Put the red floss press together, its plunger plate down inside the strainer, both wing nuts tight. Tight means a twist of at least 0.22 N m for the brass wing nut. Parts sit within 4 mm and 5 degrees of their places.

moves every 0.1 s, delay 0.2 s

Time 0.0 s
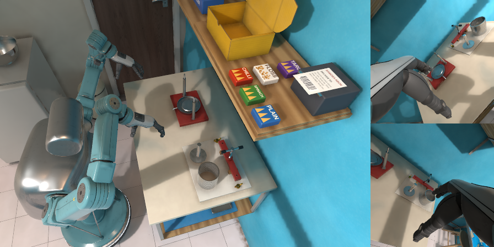C552 R462704392500600500600500508096t515488623i521606624m504606625e432682321 L433704477500600500400500492096t515512623i521394624m504394625e382711514

hold
B505499497
B516496490
B531492482
B543488475
B551486470
B553486469
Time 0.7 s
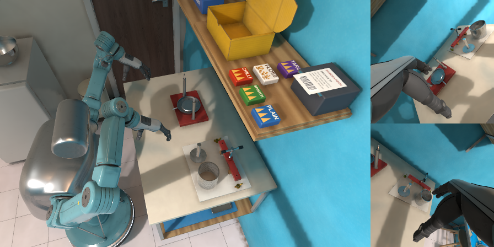C552 R475704383500600500600500503096t515488623i521606624m504606625e441682314 L450704470500600500400500497096t515512623i521394624m504394625e402711510

B549487471
B541489475
B528492482
B513496492
hold
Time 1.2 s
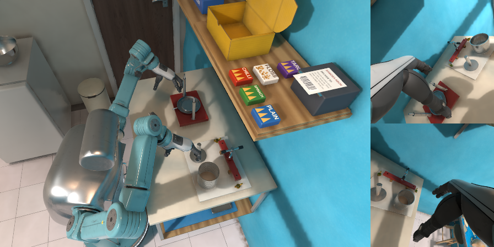C552 R500704364500600500600500492096t515488623i521606624m504606625e459682299 L484704453500600500400500508096t515512623i521394624m504394625e439711498

hold
hold
hold
hold
hold
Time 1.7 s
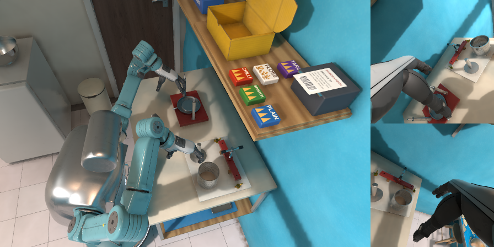C552 R500704364500600500600500492096t515488623i521606624m504606625e459682299 L484704453500600500400500508096t515512623i521394624m504394625e440711497

Li500499500
Lt500505498i500494497m500497498
Lt499512494i500488494m500490494
Lt499518489i500481488m500482489
Lt500519486i500480486m500482488
Lt500513489i500487489m500489491
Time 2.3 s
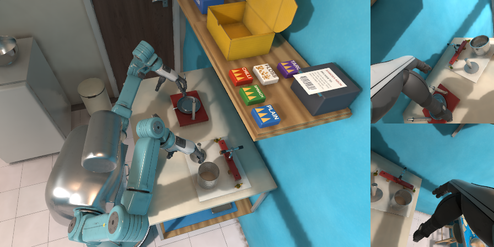C552 R500704364500600500600500492096t515488623i521606624m504606625e459682299 L484704453500600500400500508096t515527615i521381617m504380617e440711497

Li500493492m500493493
Lt500502497i500497496m500496496
hold
R500500496 L502501496t501496503i500505504m500504504
R499500484 L508505486500501500500t500490508i500511509m500510509e511499496
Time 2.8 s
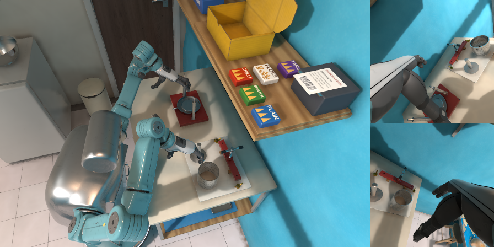C552 R500704364500600500600500492096t515488623i521606624m504606625e459682299 L484704453500600500400500508096t515536606i521371607m504370608e440711497

R498500470 L515510474t500489509i500511509m500512509
R497500457 L522517464500502500500t500491507m500505504
R496500449 L525522459500503500500t500494504i500504503m500505503
R496500447 L526525458500504500500t500499501i500502501m500502501
R497500447 L526525457500504500500t500508495i500500501m500501500
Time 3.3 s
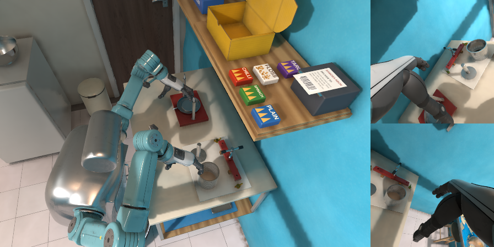C552 R498704344500600500600500492096t515488623i521606624m504606625e456685284 L494712436500600500401500512096t515523617i521383617m504382618e448709493

R496500447 L525525457499503500500t500502499i500501501m500501501e522493484
R496500447 L525526458499503500500t500498501
R496500447e479516464 L525525458500503499500t500497501
R497500447 L526526458500503499500t500497501
R496500447 L525525457499503499500t500494503i500505502m500503501
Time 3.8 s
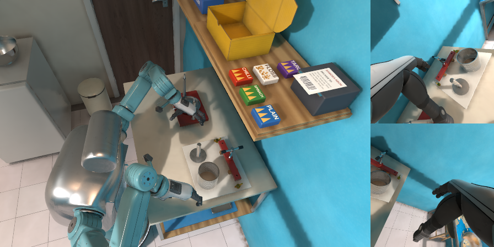C552 R496704319500600500600500492096t515488623i521606624m504606625e448693262 L506724416499600501401499517096t515524616i521384618m504383619e461706484

R496500451 L525526457499504500500t500501500i501500500m500500501
R497500460 L524526458500504500500t502500500i500499499m500499500
R498500472 L524526458500503499500t500501500e524501469
R499500486 L524527459499503499500
L522527463t499500500
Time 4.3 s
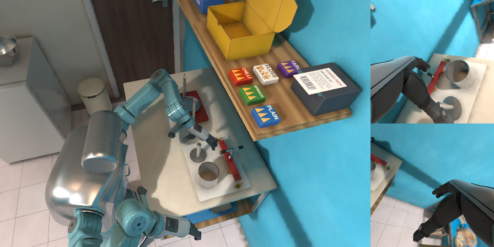C552 R494704296500600500600500493096t515488623i521606624m504606625e439702250 L519738393500600501403499523096t516522617i521385618m504383620e476706467

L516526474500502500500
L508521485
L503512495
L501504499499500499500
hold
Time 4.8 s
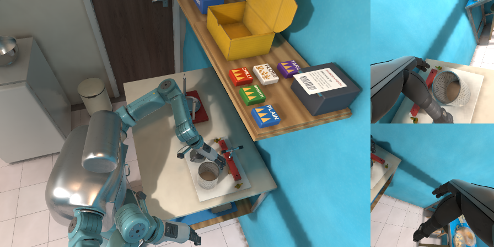C552 R493704295500600500600500492096t515488623i521606624m504606625e438702250 L526750380500600501403499526096t515522618i521384618m504383620e483710457

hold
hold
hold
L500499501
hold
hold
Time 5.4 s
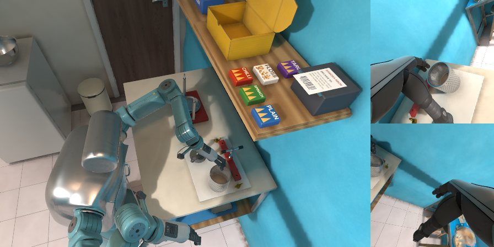C552 R493704295500600500600500492096t515488623i521606624m504606625e438702250 L526750380500600500403500526096t515522617i521384618m504383620e483710458

L507497498
L516494495
L525495493
L529498492e506499484
L524503494
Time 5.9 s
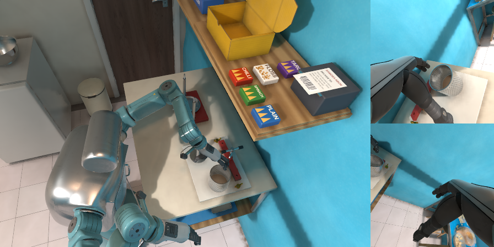C552 R493704295500600500600500492096t515488623i521606624m504606625e438702250 L532748379500600500403500526096t515522617i521384618m504383620e485710454

L514507497
L506506499
hold
hold
L500500500
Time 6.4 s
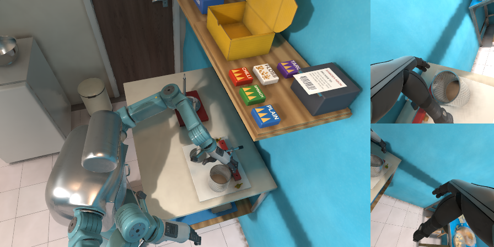C552 R494704295500600500600500492096t515488623i521606624m504606625e438702250 L539750377500600500403500526096t515522617i521384618m504383620e486711450

L501501500
L504507496
L507514493
L506520493
L504523495
R500500500 L502521498500500500500
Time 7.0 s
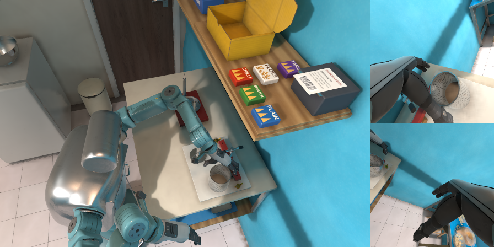C552 R493704295500600500600500492096t515488623i521606624m504606625e438702250 L541754375500600500403500526096t515522617i521384618m504383620e488714448

L501519499
L500515500
L500512500
L500506500
hold
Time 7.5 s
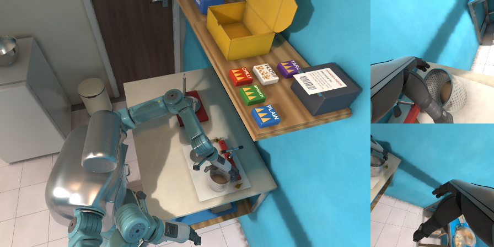C552 R494704295500600500600500492096t515488623i521606624m504606625e438702250 L542763374500600500403500526096t515522617i521384618m504383620e489719448

hold
Lt494502500i500508505m500510506
Lt495494503i500518506m500518504
Lt497486506i501519506m500520503
Lt501485505i500520504m500520501
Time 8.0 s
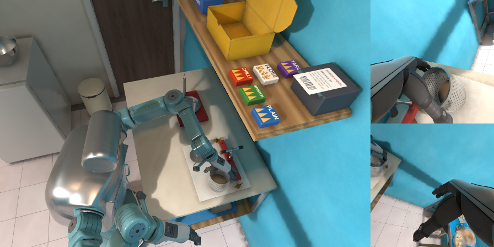C552 R494704295500600500600500492096t515488623i521606624m504606625e438702250 L541764374500600500403500526096t511522618i521393622m504393624e489719448

Lt503483505i500502502m500499502
Lt502482503i500513501m500511501
Lt503476503i500519501m500519499
Lt504471502
Lt506460501
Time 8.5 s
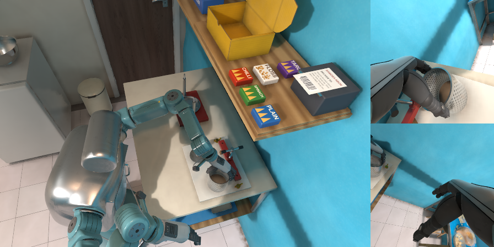C552 R493704295500600500600500492096t515488623i521606624m504606625e438702250 L541764374500600500403500526093t513511622i522403625m504403625e489719449

Lt506460500
Lt504460500i499520502m501518499
Lt502460499
L500499501
L496490502
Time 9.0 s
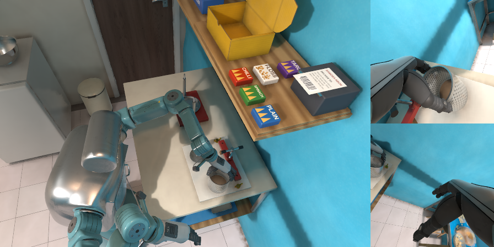C552 R493704295500600500600500492096t515488623i521606624m504606625e438702250 L541764374500600500403500526092t521506624i522399624m503400625e489719448

L491477503e495485503
L486462504e492479505
L482452506e490476506
L480450509e488476508
L478453514500499500500e486477511
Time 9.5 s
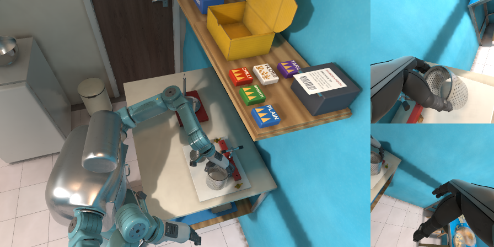C552 R494704295500600500600500492096t515488623i521606624m504606625e438702250 L536751376500600500403500526092t522505624i522398624m503399625e486711451

L477461525500497500500e483481520
L475470535500495501500
L475477542500494500500
L475484545500494500500
L477490547500494501500
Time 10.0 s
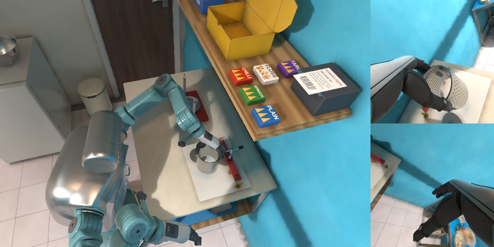C552 R493704295500600500600500492096t515488623i521606624m504606625e438702250 L522731393501600500402501519092t522505624i522398624m503399625e477703463

L478493549501494501500
L478495550501493500500e471507536
L478497550500493500500e469510535
L479499550500493501500e469514533
L480500550500493501500e469518531
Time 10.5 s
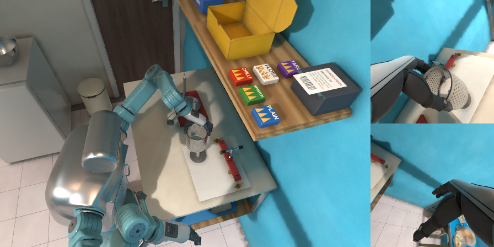C552 R494704295500600500600500492096t515488623i521606624m504606625e438702250 L512729417500600500400500508092t522505624i522398624m503399625e463707483

L480501550501493501500e468520529
L480502550501493500500e467520525
L481502550501493500500
L482503551500494500500
L484503551500494501500
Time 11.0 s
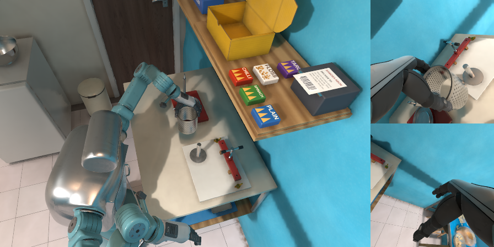C552 R494704295500600500600500492096t515488623i521606624m504606625e438702250 L502730444500600500400500496092t522505624i522398624m503399625e446718498

L485504551500493501500
L487505552501493500500
L489506552501493500500
L495508552501493500500
L502511551500494500500
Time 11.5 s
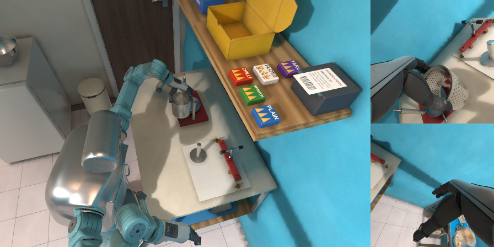C552 R494704295500600500600500492096t515488623i521606624m504606625e438702250 L494733472500600500401500484092t522505624i522398624m503399625e429732505

L514516545500495500500
L525520538501496500500
L530526530501497500500
L529529523
L519528513e499505500
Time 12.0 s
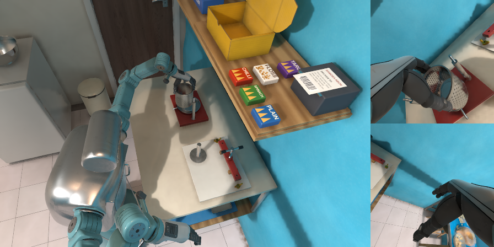C552 R494704295500600500600500492096t515488623i521606624m504606625e438702250 L503743494499600500403499475092t522505624i522398624m503399625e423737506

L508523504e496507501
Re498498500 L502513499e496506500
hold
hold
hold
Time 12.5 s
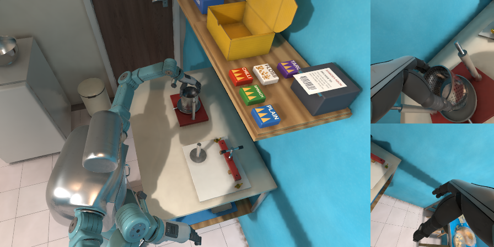C552 R494704295500600500600500492096t515488623i521606624m504606625e438702250 L508753498500600500403500475092t522505624i522398624m503399625e422739506

hold
L499498499500499500500
L499499500
L499502501501500501500
L498503502502500501500
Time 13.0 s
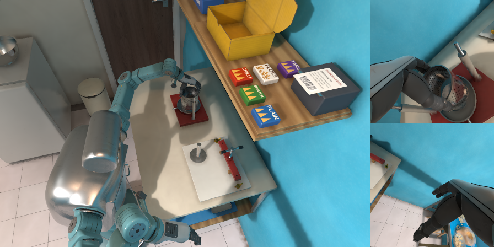C552 R494704295500600500600500492096t515488623i521606624m504606625e438702250 L508753498500600500403500474092t522505624i522398624m503399625e422739506

L497503502502500500500
L498503501502500500500
L499504501
L499504500
L499504500
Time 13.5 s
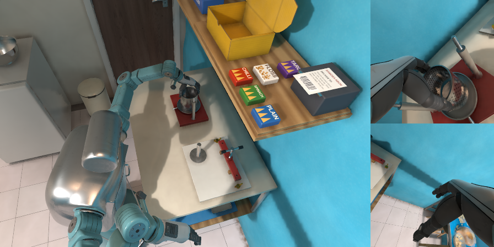C552 R494704295500600500600500492096t515488623i521606624m504606625e438702250 L507755499499600503403500474092t522505624i522398624m503399625e421740506

L500504500
L500505500
L500505500
L500504500
L500502500
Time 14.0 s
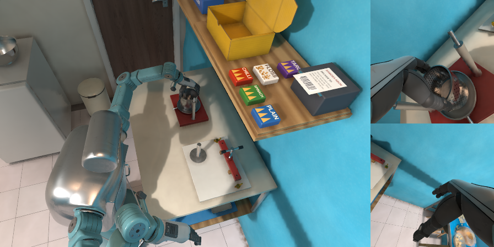C552 R494704295500600500600500492096t515488623i521606624m504606625e438702250 L507759499499600503403500474092t522505624i522398624m503399625e419741506

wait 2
L500501500t499481501i500512502m501511500
L500500500t500501500i500501500m500501500
Li500499500m500499500
L499499500t500502500m500499500
L499498500t500501500i500499500m500499500
L500496500i500498500m500498500
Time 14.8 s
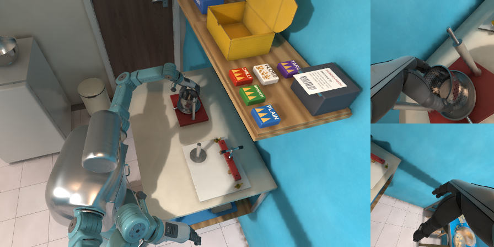C552 R494704295500600500600500492096t515488623i521606624m504606625e438702250 L507759499499600503403500474096t522508624i522395623m503397625e419741506

L500487500t497507498i500494498m500493498
L500479500t495512495i499491496m500488495
L500476499t495512495i499493496
L500479499m501495498
L500487500t500503498i500499499
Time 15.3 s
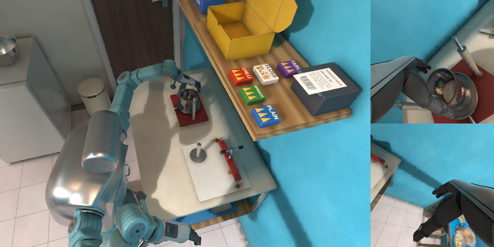C552 R494704295500600500600500492096t515488623i521606624m504606625e438702250 L507752499499600503403500474096t518519620i521386620m503386621e422739506

Lt500501499
Lt500500499m500501500
Lt498499500
hold
Lt499499501i500502501
Lt499497502i501504503m501502501
Lt500494504i502507505m502505504
